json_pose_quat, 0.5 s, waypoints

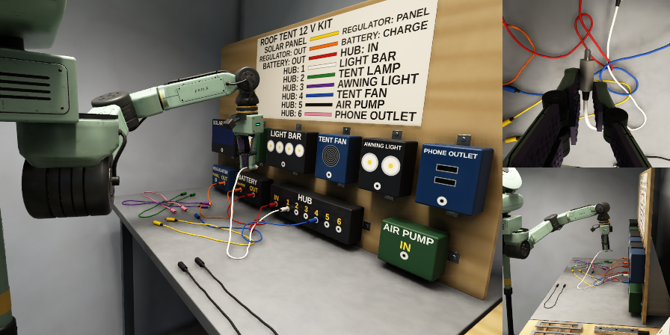R 711 210 208, 11 2 -99, 16 -99 0, 12. Base. Camera 176 -541 350, 58 80 -16, 81 -58 5
{"arm": {"position": [0.711, 0.210, 0.208], "rotation": [0.003, -0.995, -0.079, -0.054], "gripper": 0.012}, "base": [0.000, 0.000, 0.000]}

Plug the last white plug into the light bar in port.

{"arm": {"position": [0.786, 0.211, 0.210], "rotation": [-0.003, -0.998, 0.003, -0.060], "gripper": 0.000}}
